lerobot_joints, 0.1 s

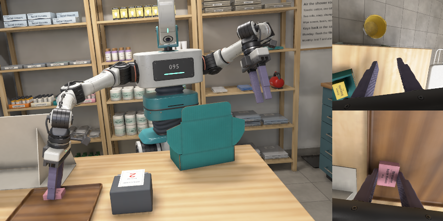R joints 77 51 -79 49 69 -88 103, 538 -563 22, -6 -23 -97, 97 -25 0, 44. L joints 122 33 -111 84 99 -75 -41, 607 189 264, 41 0 -91, 91 0 41, 46. Torso joints 402. Base. Camera 1543 -413 497, -94 24 -23, 26 96 -7
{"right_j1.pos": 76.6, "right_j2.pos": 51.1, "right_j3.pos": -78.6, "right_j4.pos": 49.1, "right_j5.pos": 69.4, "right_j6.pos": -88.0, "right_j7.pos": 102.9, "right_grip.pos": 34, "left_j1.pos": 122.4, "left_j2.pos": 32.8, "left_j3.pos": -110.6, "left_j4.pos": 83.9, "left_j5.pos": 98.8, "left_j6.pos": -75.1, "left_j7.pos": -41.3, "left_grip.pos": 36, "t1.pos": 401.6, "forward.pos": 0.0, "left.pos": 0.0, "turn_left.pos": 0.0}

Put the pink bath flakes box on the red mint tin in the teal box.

{"right_j1.pos": 77.3, "right_j2.pos": 51.3, "right_j3.pos": -78.4, "right_j4.pos": 49.7, "right_j5.pos": 69.3, "right_j6.pos": -88.9, "right_j7.pos": 102.9, "right_grip.pos": 28, "left_j1.pos": 122.4, "left_j2.pos": 32.8, "left_j3.pos": -110.6, "left_j4.pos": 83.9, "left_j5.pos": 98.8, "left_j6.pos": -75.0, "left_j7.pos": -41.3, "left_grip.pos": 36, "t1.pos": 401.7, "forward.pos": 0.0, "left.pos": 0.0, "turn_left.pos": 0.0}
